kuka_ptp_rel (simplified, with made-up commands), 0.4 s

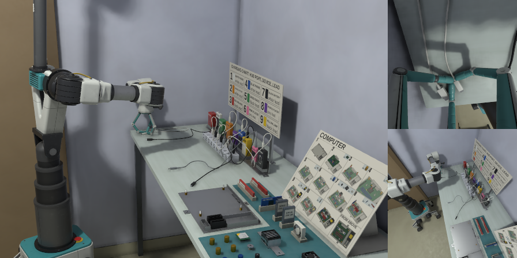R joints 85 6 -94 85 80 -84 -134, 590 118 -22, 1 0 -100, -84 -55 -1, 3, tips 0 -3 165, 11 5 167, -8 3 167. Torso joints 292. Base. Camera -624 -1906 796, 58 76 -31, 80 -60 1

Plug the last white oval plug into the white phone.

PTP_REL {A1 1.65, A2 0.37, A3 1.48, A4 1.31, A5 1.42, A6 -1.89, A7 0.55}
GRIP(0.0)
